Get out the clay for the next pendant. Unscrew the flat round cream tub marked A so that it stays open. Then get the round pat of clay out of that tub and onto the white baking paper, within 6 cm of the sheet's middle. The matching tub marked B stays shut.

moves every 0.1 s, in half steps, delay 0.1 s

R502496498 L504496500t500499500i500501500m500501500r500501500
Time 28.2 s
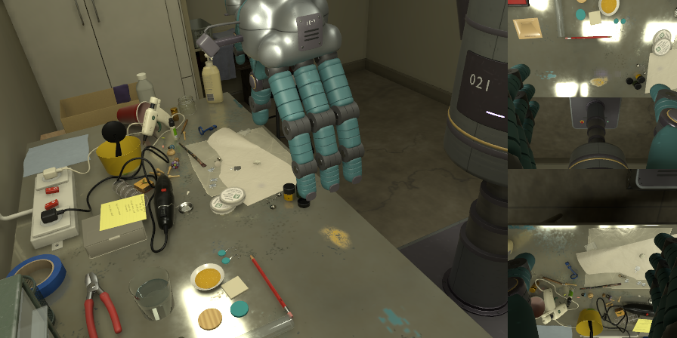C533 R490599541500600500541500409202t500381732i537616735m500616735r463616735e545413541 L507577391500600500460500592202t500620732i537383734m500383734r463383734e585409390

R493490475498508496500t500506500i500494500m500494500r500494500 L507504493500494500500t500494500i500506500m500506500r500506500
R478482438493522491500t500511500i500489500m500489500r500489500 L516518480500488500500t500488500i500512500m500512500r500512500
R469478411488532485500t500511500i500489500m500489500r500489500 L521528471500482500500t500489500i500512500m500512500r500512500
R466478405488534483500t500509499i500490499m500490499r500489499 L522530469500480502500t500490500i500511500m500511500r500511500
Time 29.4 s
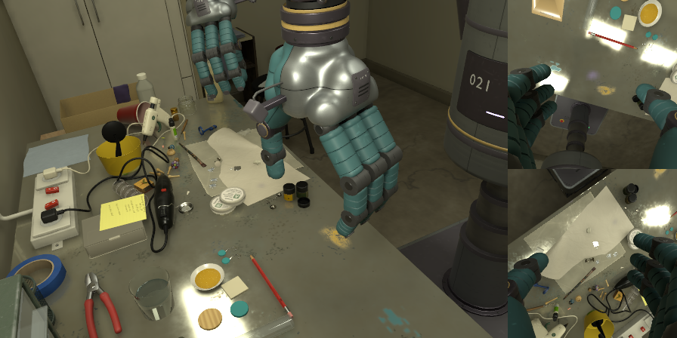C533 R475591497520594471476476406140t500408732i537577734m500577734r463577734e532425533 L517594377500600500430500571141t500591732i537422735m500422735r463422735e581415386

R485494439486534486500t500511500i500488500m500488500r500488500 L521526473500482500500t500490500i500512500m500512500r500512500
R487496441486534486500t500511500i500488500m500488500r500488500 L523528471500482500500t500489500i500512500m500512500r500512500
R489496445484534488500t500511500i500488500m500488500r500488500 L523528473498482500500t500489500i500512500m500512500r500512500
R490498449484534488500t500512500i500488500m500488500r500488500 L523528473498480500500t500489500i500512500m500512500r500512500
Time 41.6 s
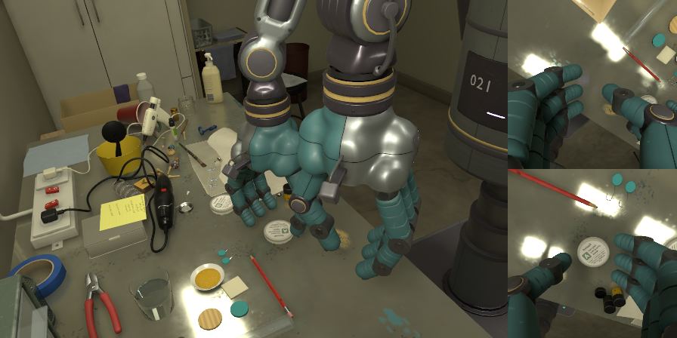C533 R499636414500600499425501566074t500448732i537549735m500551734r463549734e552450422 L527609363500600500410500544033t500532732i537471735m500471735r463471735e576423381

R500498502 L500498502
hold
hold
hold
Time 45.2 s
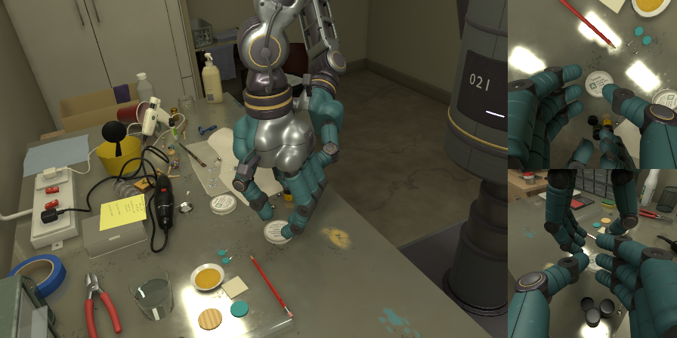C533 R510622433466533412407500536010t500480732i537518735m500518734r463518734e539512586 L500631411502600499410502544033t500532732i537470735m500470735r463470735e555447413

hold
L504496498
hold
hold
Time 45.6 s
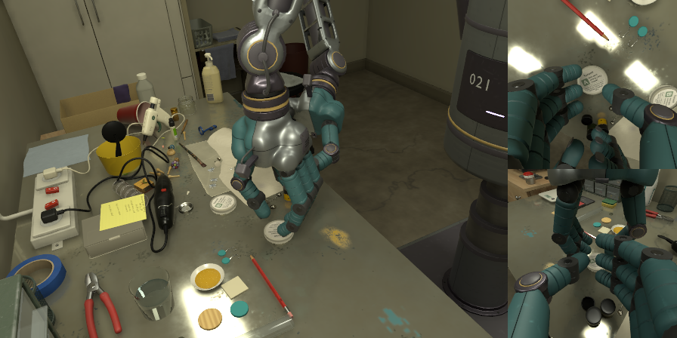C533 R511622432466534412407500536010t500480732i537518735m500518734r463518734e539512586 L499634414501600500410501544033t500532732i537470735m500470735r463470735e554450417

R502498500 L500496500
L500494500
R504498498 L502494498
L502494498
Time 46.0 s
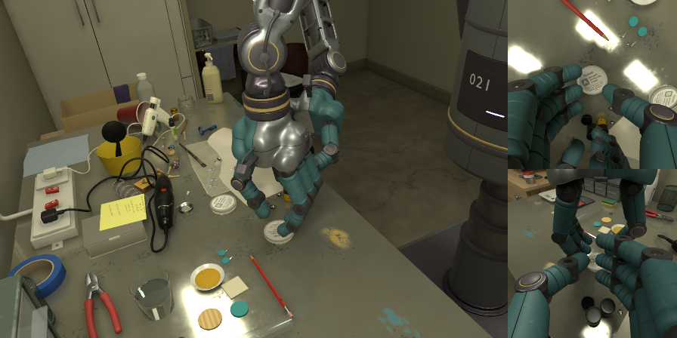C533 R510623433466534412407500536010t500480732i537518735m500518734r463518734e538512586 L499633414500600500410500544033t500532732i537470735m500470735r463470735e554449417

hold
hold
R490506471 L502506500
R479516444 L502514500
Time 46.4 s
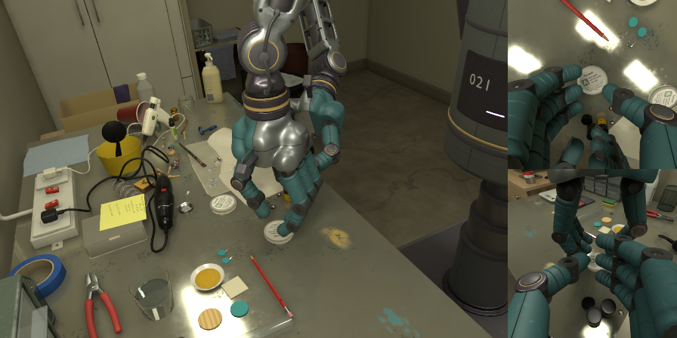C533 R510623431466534412407500536010t500480732i537518735m500518734r463518734e537513585 L499633414500600500410500544033t500532732i537470735m500470735r463470735e554450417

R473522427 L502522498
R473522429 L502520498500500502500
R478520436502502500500 L504510500
R483518446
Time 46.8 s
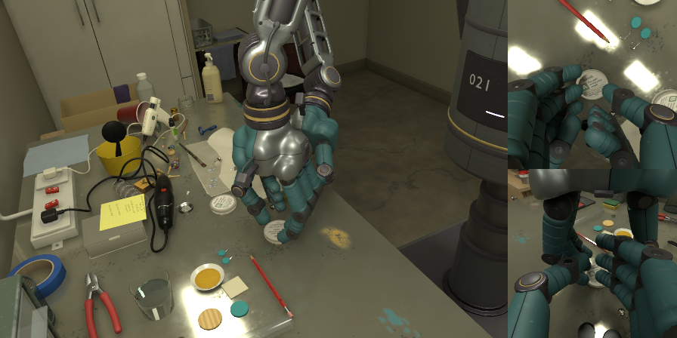C533 R505628418466533412407500536008t500481731i537518735m500518734r463518734e532520576 L498638414500600500411500545033t500532732i537470735m500470735r463469735e553453417

R491510461502502500500 Lr500504499
R497504476t500495502
R500500484 Lr500508498
Rt500494503 Lr500509498
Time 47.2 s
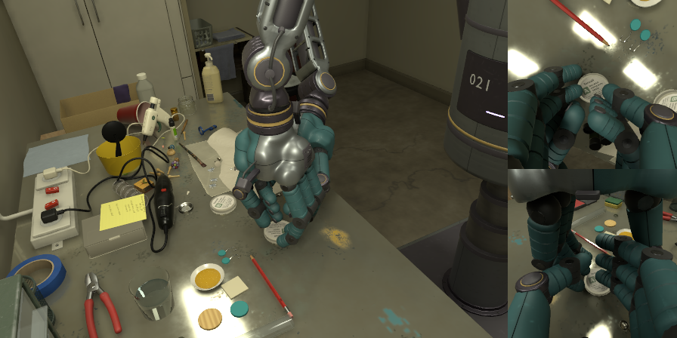C533 R503630414468535412406501534006t500483730i537518735m500518734r463518734e529522571 L498639412498600501412498547034t500532732i537470735m500470735r463465735e553453413

R500500486t500493503 Lr500510498
R502500502t500492503 Lr500511498
R504500516 Lr500511498
R506500513t500492503m500502501 Lr500511498
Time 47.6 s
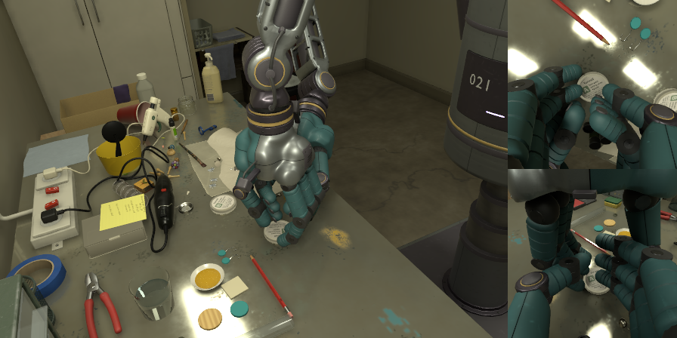C533 R503630416468535412406501535007t500481732i537518735m500516734r463518734e530521573 L499639414498600502412498547034t500532732i537470735m500470735r463469735e553453413

hold
R505502495t500493502
Lt500499500r500508498
R505502495 Lt500499499
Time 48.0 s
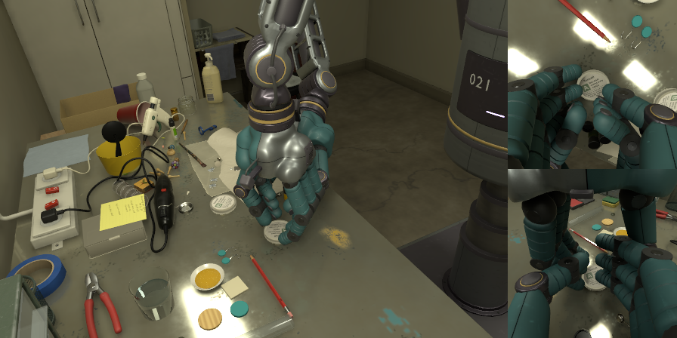C533 R503630417467535412407501536009t500480732i537517735m500517735r463518734e530521573 L499639414498600500411498546034t500532732i537470735m500470735r463470735e553453415

R506508497i500501500 L497496504
R506518497m500502500 L497502504
R505524495 L498506504
R505524495 L496504502t500499500
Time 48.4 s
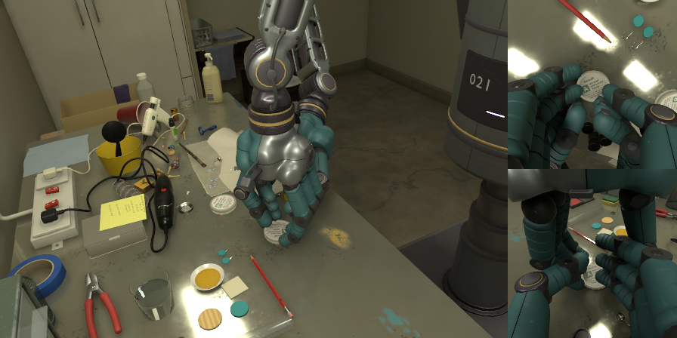C533 R503632417467534412407501536010t500479732i537517734m500517734r463518734e531523573 L499640414498600500411499545033t500532732i537470735m500471733r463471735e552454416

R505526495t500494501 L497508504
R505528495 L495512505r500508497
R505524495 L497512504i500502500m500498502r500505499
Rt500492502 Lt500495498i500503499m500500501
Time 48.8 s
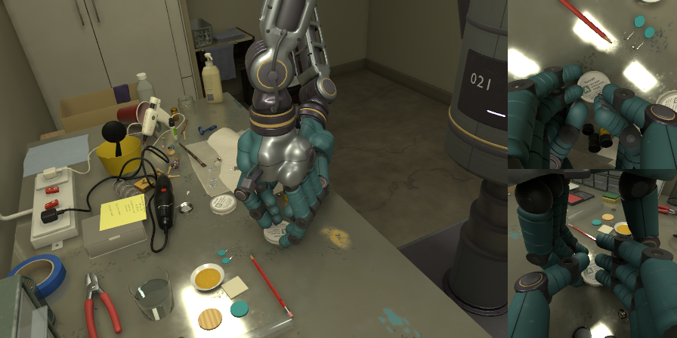C533 R503635418467534412407501536008t500480731i537518735m500517734r463517734e531526573 L499641414498600500411498545033t500533732i537471735m500471732r463469735e552455416

L497512504t500491497i500505498m500502501r500508498
Rm500504502 Lt500489497i500505498m500503501r500510497
R505516493 Lt500487497i500505499m500505501r500512497
R505520493 L498520504t500486495i500504499m500506500r500513496
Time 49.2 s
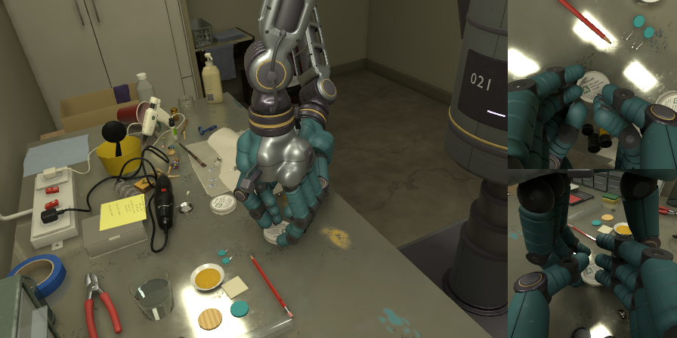C533 R503635417467534412407501536008t500480731i537518735m500516734r463517734e531526573 L499641414498600500411498546033t500531731i537476733m500470732r463467735e552455416

R505528493t500492503r500502501 L498528504
R507532495m500505502 L498536504t500488496i500501500m500506501r500512497
R507538495r500503502 L498542504
L498544504t500485495i500502499m500509501r500513496
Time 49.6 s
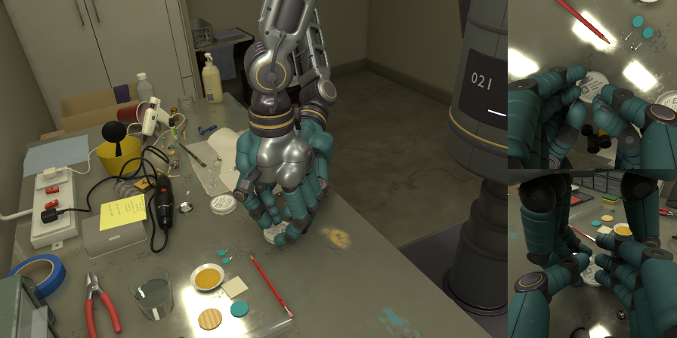C533 R502635418466533412407500536007t500481731i537518735m500516734r463516733e532527573 L499641414498600500411498546034t500530730i537478732m500468731r463468735e552456415

Rt500491503m500506502r500504502 Lt500484495i500503499m500511501r500514496
Rr500505503 Lt500483495r500515496
Rt500490504 Lt500481494i500503499m500513501r500516496
Rr500506503
R507536493504494498500t500489504r500507504 L500544502500488496500
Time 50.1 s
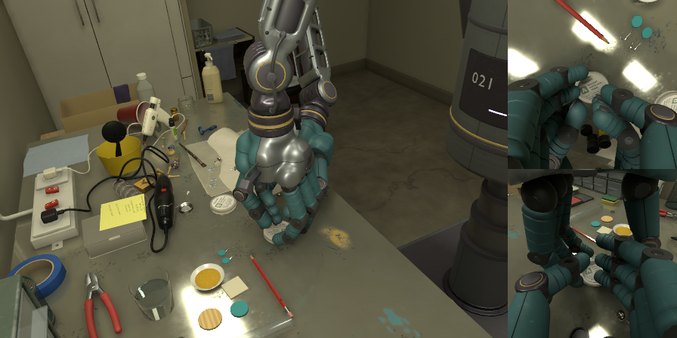C533 R502635418466532412407500536007t500481732i537518735m500517734r463515733e532527573 L498641414498600500411498546034t500529730i537482731m500467730r463468735e552457415

R503536496504486498500m500507502 L500544502500480496500
R502536496506482497500t500488503r500507504e486496482 L500544502500476496500
R502536496506482497500r500509504e479490474 L502544502499474494500
R502536496506480497500t500487503e467480458 L504542502499472494500t500485495i500499500m500508502r500515496e489544540
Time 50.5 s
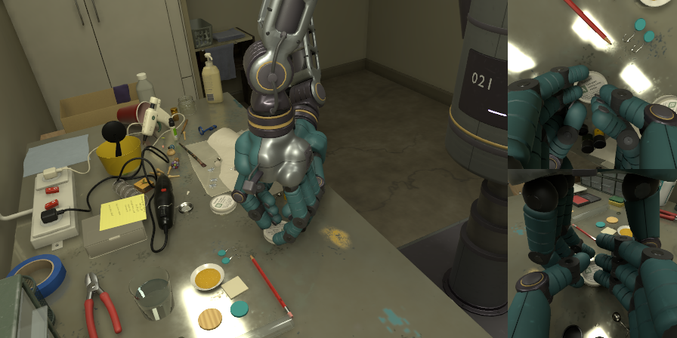C533 R502635418477532408403499524006t500482732i537518735m500516734r463514733e529523570 L498641414497600501407497536027t500527729i537482731m500472729r463468735e552457416

R502536496508478497500m500508503r500511505 L504542502497468494500t500487496m500506502r500514496e488544554
R502536496508476497500t500486503r500512505 L504542502497468494500t500488497i500498501m500505503r500513497e489544558
R500536496508476497500 L504542502499468494500e489548558
R500534496508476497500m500508502r500513505 L506540501499466494500t500489497m500502503e489548560
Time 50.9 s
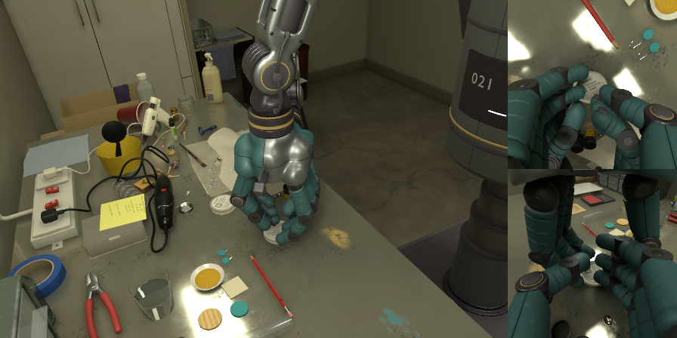C533 R501635418493531405400499508007t500482731i537518735m500517734r463514733e519513558 L498641414496600501402496520019t500526729i537482730m500478729r463467735e552457422

R500534496508474497500t500485504r500514506 L506542503499464492500t500491498i500497502m500498504r500513497e491550561
R498534496508470499500m500509503r500515506 L506542503497462492500t500492498r500512497e492552563
R498534496508468499500t500484504m500509503r500516506 L506540503499460492500t500493499i500496503m500496504e494552565
R497532494508468499500r500517506 L506540503499458492500t500494499r500512498e493554563
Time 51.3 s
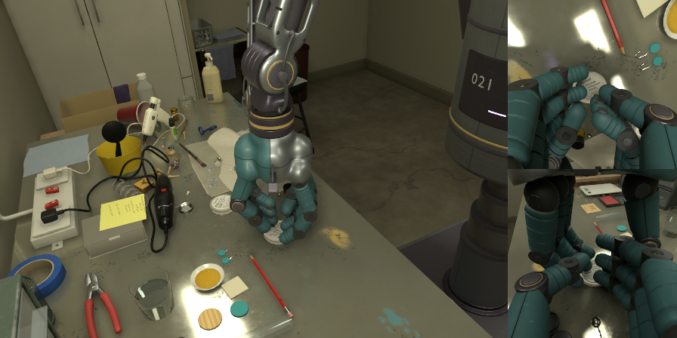C533 R500635419513531406401499485008t500481731i537518735m500517734r463514733e512507541 L498642414496600500400496498019t500526729i537482730m500479729r463466735e552458430

R499532494508468499500m500509503 L506540503499460492500e494558565
R499532494508470501500r500518507 L507540505501462492500e496560565
R501532494508474501500t500484505r500519507 L507540505501466492500t500495499i500495502e495562559
R505532495508486501500m500509503r500520507 L507540505501478494500m500495504r500513497e493558541
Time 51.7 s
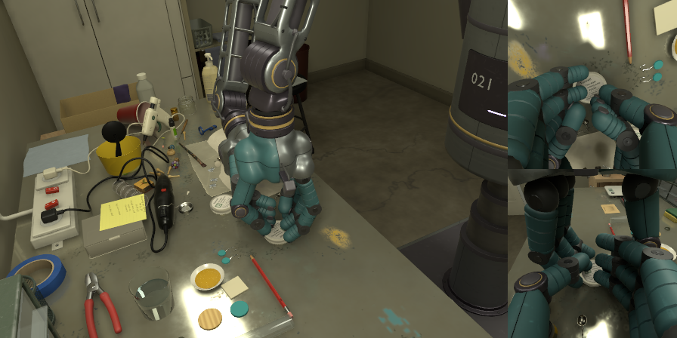C533 R499635419535532412407499463008t500480731i537518735m500517735r463514733e508508526 L498641414497600500403497474019t500527729i537482730m500479729r463465735e553461440

Rr500521507 Le491552525
Rm500510503 Lt500494499
Rr500522507 L505540505t500492499i500497503m500497504r500514497
Rr500523507 L505540505501494492500t500490498i500497502r500515497
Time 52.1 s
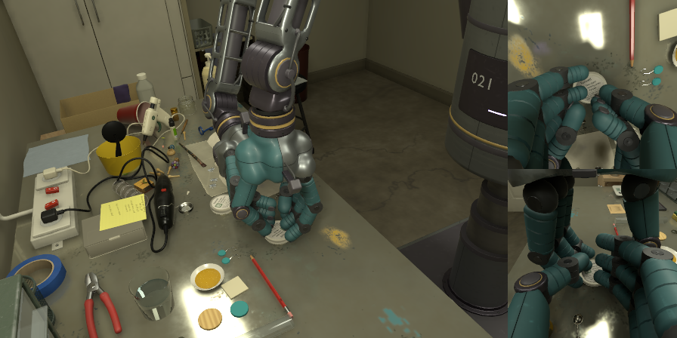C533 R499635419537532413408499461009t500480732i537518735m500517735r463514733e508508524 L498642414496600499404496472019t500527728i537482730m500479728r463465735e553461442

hold
Rr500524508
Rt500484505r500524508 Lt500491498
Rr500525508 Lm500496504r500514497
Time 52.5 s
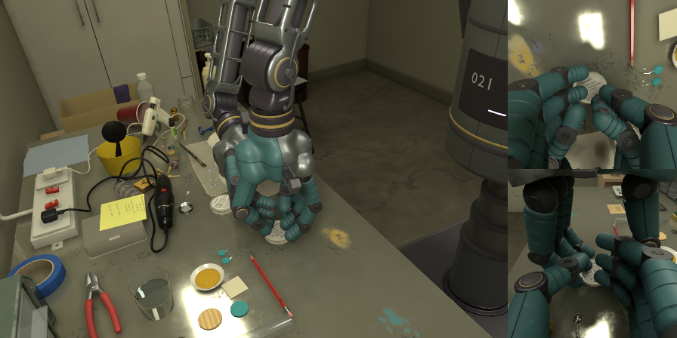C533 R499635419537532413408499461009t500480732i537518735m500517735r463515734e508508524 L498641414496600499404496472019t500527729i537482730m500480729r463465735e553462443

Rr500526508 Lt500492498i500496502
hold
Rt500483504m500510503r500527508
hold
Rr500527508 Lt500491498i500497502
Rr500528508 Lt500490498m500497504r500515497
hold
Rr500529508
hold
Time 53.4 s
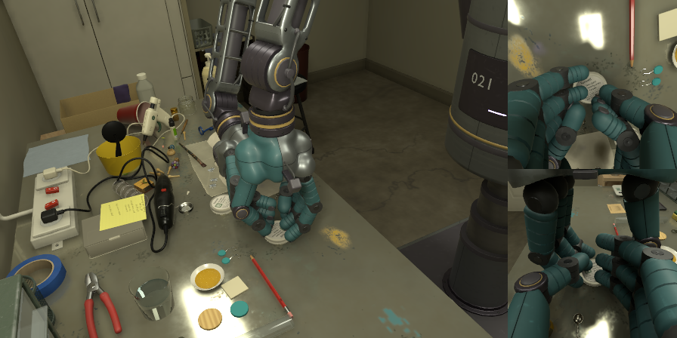C533 R499635419537532413408499461009t500480732i537518735m500518735r463516734e508507524 L498642414496600499404496472019t500527729i537482730m500480729r463465735e553462443

Rr500529508 Lt500491498m500496504r500514497
Rt500482505r500529508
Rr500530508
Lt500492498i500496502m500495504
hold
Rm500509502r500530508
hold
Rr500530508
Lt500490498i500497502m500496504r500515497
Rr500531508
Rt500481505 Lt500489498
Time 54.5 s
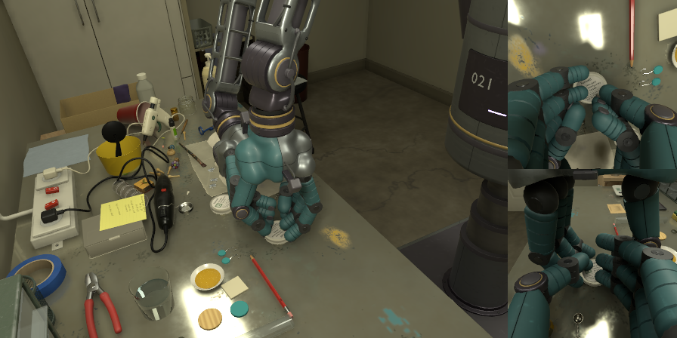C533 R499635419537532413408499461010t500480732i537518735m500518734r463517734e508507524 L498642414496600499404496472018t500527729i537482730m500480728r463465735e553462443

Lt500490498
hold
hold
Rm500508503 Lt500492498i500496502m500495504r500514497
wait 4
Rm500507502 Lt500490498m500496504r500515497
Rr500530508 Li500497502
Rt500480505
hold
Rm500506502
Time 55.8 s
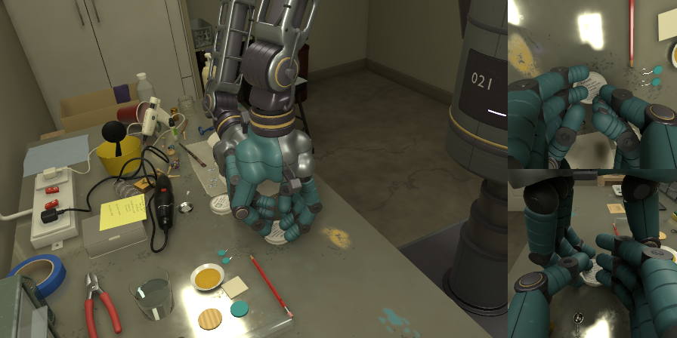C533 R499635419537533413408499461010t500480732i537518735m500518735r463518734e508507524 L498642413496600499404495472018t500527729i537483730m500481728r463466735e553461443

hold
hold
hold
Rr500529508 Lt500491498i500496502m500495504r500514497
hold
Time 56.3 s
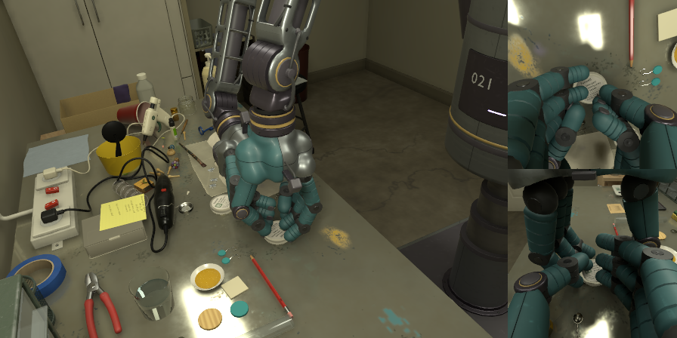C533 R498635419537533413408499461010t500479732i537518735m500518735r463518735e508507524 L498642413496600498404495472018t500527729i537483730m500481728r463466735e553461443

hold
Rt500481505 Li500496503
R511534495506502499500
hold
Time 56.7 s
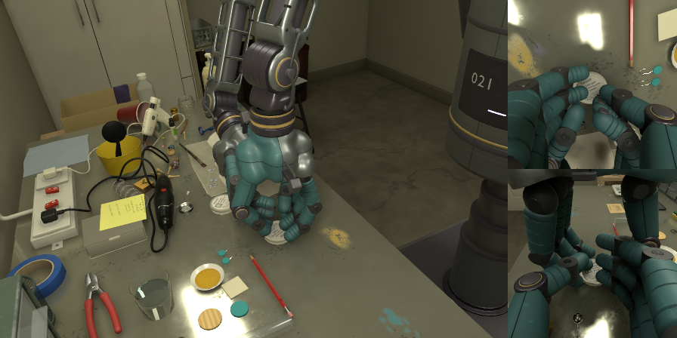C533 R498635419537533413408499461011t500479732i537518735m500518735r463519735e508507524 L498642413496600498404495471018t500527728i537483730m500481728r463466735e553461443

hold
Rr500528508
hold
Rt500482505
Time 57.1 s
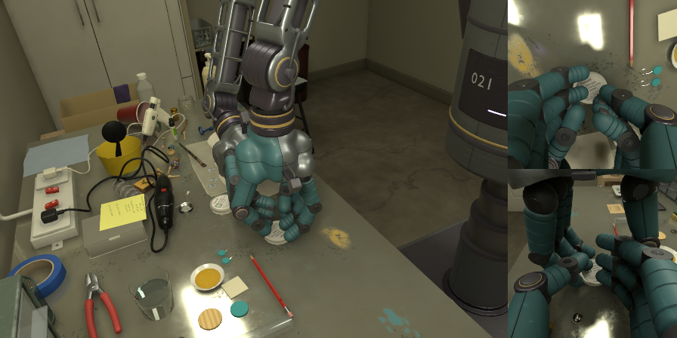C533 R498635419537532413408499461011t500479732i537518735m500518735r463519735e508507524 L498642413496600498404495471018t500527728i537483730m500481728r463466735e553462443

hold
Rm500506501r500527508 Lt500492498
hold
Lt500492499i500495503
R513534494m500505502
Rt500483504 Lt500491498
Rr500526507
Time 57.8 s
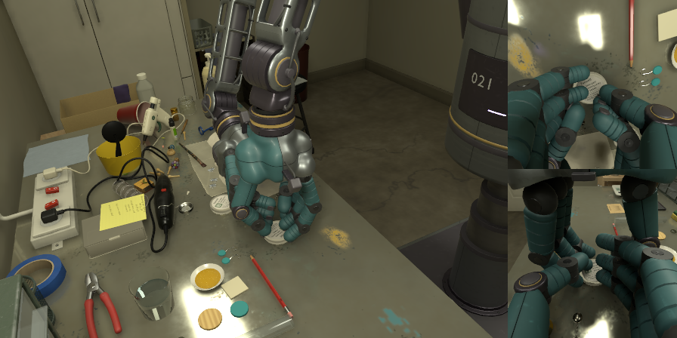C533 R498635419537533413408499461011t500479732i537518735m500518735r463519735e508507524 L498642413495600498404495471018t500527729i537483730m500481728r463466735e554461443

Lt500492498
Lt500492499
Rr500525507 Lt500493499i500494503m500494505
hold
Rt500484504 Lr500513498
hold
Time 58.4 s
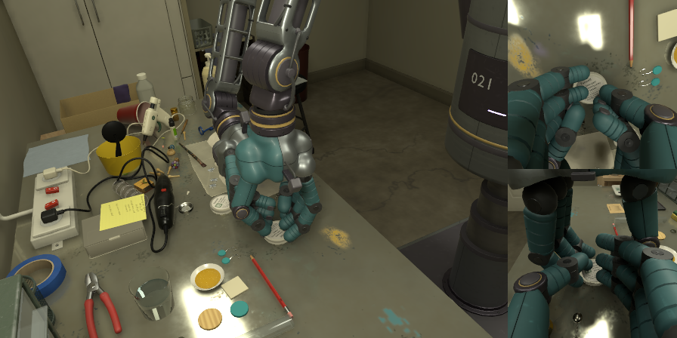C533 R498635419537533413408499461011t500479732i537518735m500518735r463519735e508507524 L498642413496600498404495471018t500527729i537483730m500481728r463466735e553461443

Rr500524507
Lt500494499r500513497
Rm500504502 Lm500493505
Rr500523507 Lt500495500i500493503
Rt500485504m500504501 Lr500512498
Rr500523506
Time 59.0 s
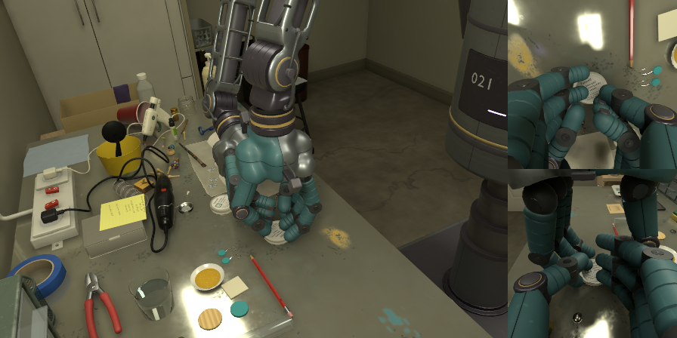C533 R498635419537532413408499461011t500479732i537518735m500518735r463519735e508507524 L498642413496600498404495471018t500527729i537483730m500481728r463466735e554461443

hold
Rr500522506
Rt500486504
Rr500521506 Lt500496500
Lm500492505
Li500493503r500512498
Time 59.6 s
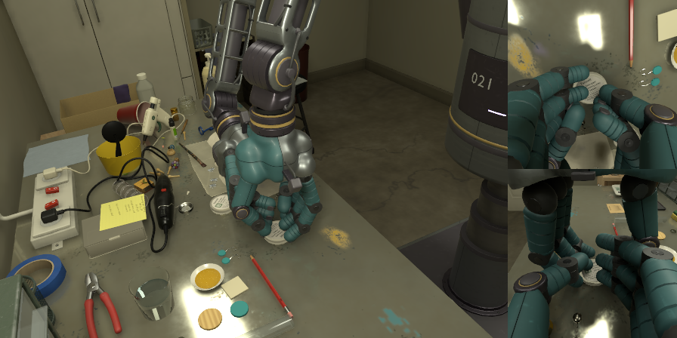C533 R498635419537533413408499461011t500479732i537518735m500518735r463519735e508507524 L498642413495600498404495471018t500527729i537483730m500481728r463465735e553461443

Rt500487504r500520506
hold
hold
Rr500519506 Lt500494499i500501500m500493505r500513497
Rt500488504
